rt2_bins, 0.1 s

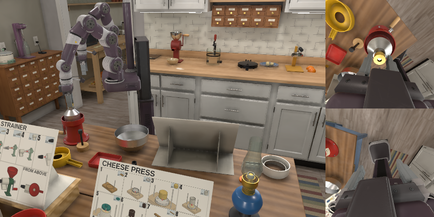R 283 -36 1105, 0 0 -100, 0 -100 0, 94. L 332 373 1024, 0 0 -100, 4 -100 0, 42. Base. Camera 17 1818 1588, -15 -90 -40, -99 17 -1

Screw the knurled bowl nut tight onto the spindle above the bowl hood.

0 128 128 128 128 128 128 0 128 128 128 128 128 169 140 128 128 128
